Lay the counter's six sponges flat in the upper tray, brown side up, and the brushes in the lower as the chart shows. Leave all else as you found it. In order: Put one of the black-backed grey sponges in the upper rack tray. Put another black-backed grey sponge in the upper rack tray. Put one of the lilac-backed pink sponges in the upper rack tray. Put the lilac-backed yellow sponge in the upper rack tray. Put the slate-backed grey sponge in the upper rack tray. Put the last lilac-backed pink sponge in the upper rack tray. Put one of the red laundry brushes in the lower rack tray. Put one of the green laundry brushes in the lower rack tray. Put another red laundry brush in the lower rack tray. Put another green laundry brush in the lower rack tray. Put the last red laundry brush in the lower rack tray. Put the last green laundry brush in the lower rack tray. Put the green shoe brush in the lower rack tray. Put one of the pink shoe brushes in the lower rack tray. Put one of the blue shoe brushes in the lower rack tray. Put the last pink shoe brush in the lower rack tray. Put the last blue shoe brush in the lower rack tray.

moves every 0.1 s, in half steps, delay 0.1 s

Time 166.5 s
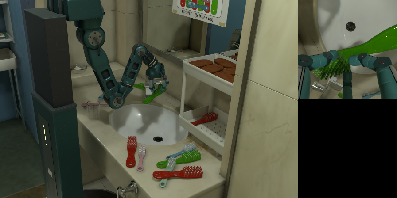C526 R519672626509598515400508502029t500471652i510506646m475514652e465673601

R518520367479536499500
R516516374478534496500
R517512388479530493500
R526508406483526490500
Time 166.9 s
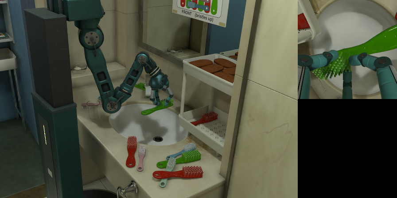C526 R523677597510599499404510526029t500471652i510506646m475514652e462674594

R541506423484520488500
R558502437485512483500
R572500454488504480500
R581500464488498480500
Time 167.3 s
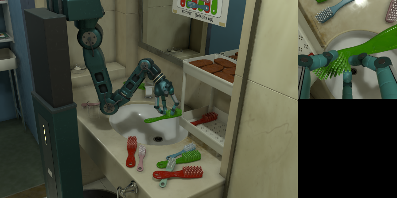C526 R532678579517598486410521539029t500471652i510506646m475514652e461675591

R587500470488496480500
R590502472490494480500
R592502473490494480500
R592500473488494480500
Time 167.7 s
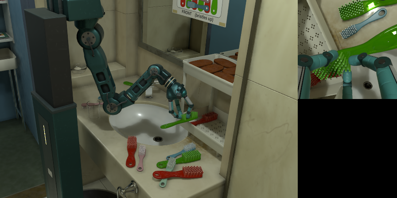C526 R550679571530593480413536535029t500471652i510506646m475514652e466673589

R588500474488494480500
R577500477491494482500
R558498486494494485500
R537498492495496489500
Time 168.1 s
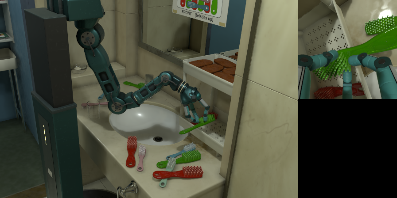C526 R569679565542587474417549529029t500471652i510506646m475514652e473671588

hold
R504498501
hold
hold
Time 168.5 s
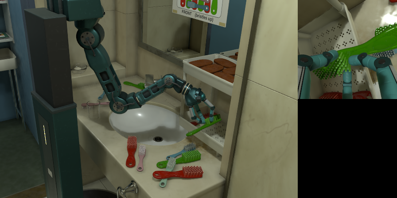C526 R573679564547584473419553526029t500471652i510506646m475514652e474671587

R501500502
R501500502
R501500502
R501500502
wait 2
R526498495498496494500
R551496490494494487500
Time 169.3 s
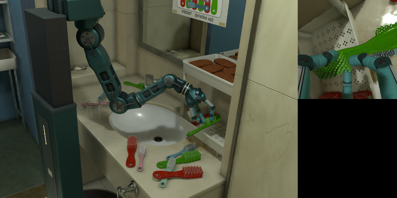C526 R574679564547584473419553526029t500471652i510506646m475514652e474671588

R570494490491492484500
R577490492491490482500
R576486498492488479500
R572484505497486480500
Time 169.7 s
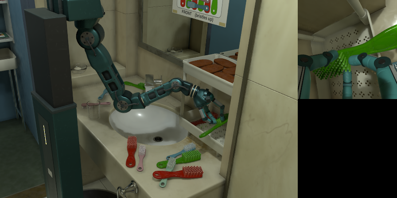C526 R588677562557577472424563519029t500471652i510506646m475514652e480668586

R564490516506488484500
R555496520515492488500
R540504516525500491500
R522512506531508498500
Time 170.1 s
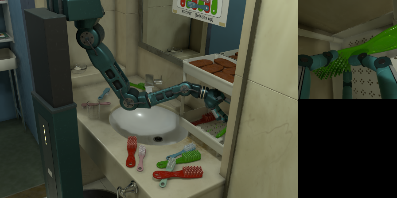C526 R602675565568571480431570515029t500471652i510506646m475514652e488664585

R514520496529512500500
R510526489523516502500
R512532484509516510500
R516536483495514518500
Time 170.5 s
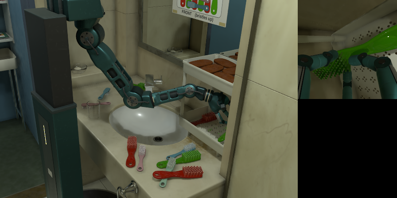C526 R606680565567574489433566535029t500471652i510506646m475514652e492662584

R517534487489510522500
R512530491492506523500
R508522492494504522500
R504518493495502518500m518490492
